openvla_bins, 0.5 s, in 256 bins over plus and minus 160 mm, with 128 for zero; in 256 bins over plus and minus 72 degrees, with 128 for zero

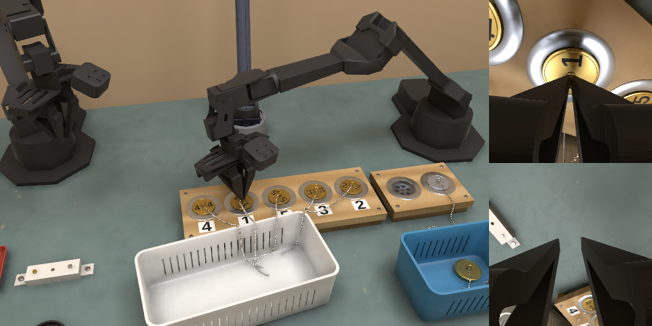R -323 -49 798, 3 78 63, 26 -61 75, 16. L -5 63 872, 19 86 48, 76 -44 48, 1. Camera 667, 0 -76 -64

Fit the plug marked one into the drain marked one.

128 128 128 128 128 128 63 128 127 129 128 128 128 64
